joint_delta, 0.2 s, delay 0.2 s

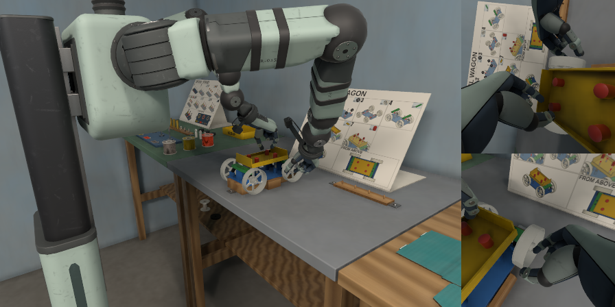R joints 100 34 37 98 0 0 -15, 508 -77 51, -27 64 -72, 96 10 -27, 18, tips 12 19 105, 13 60 105, 5 37 62, -9 34 55. L joints 113 0 52 112 57 36 -16, 487 17 111, 23 28 -93, -87 50 -7, 10, tips 13 -23 104, 13 -56 105, 5 -37 62, -9 -34 55. Torso joints 757. Base. Camera -120 -728 374, 51 81 -28, 84 -54 -4

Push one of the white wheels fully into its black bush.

R503506497502499496497505t500495500i499505500m500500500r500500500 L498510511504511501495506t500506500i500494500m500501499r500500500 B500500500
